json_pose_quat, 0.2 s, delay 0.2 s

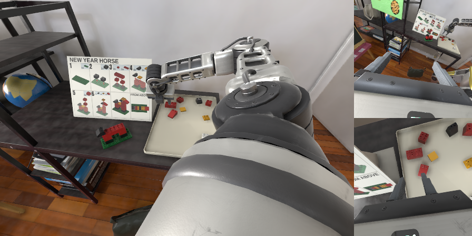R 403 -538 111, 18 -45 -87, -92 -38 0, 43. L 318 401 276, 53 -78 -34, -82 -57 4, 110. Base. Head -62 43. Camera 79 -73 523, 35 -65 -68, -88 -48 0
{"right": {"position": [0.403, -0.538, 0.111], "rotation": [0.141, 0.805, -0.537, 0.208], "gripper": 0.043}, "left": {"position": [0.318, 0.401, 0.276], "rotation": [0.280, 0.730, -0.368, 0.504], "gripper": 0.110}, "base": [0.000, 0.000, 0.000], "head": [-1.074, 0.744]}

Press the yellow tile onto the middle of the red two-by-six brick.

{"right": {"position": [0.361, -0.631, 0.083], "rotation": [0.115, 0.871, -0.409, 0.247]}}
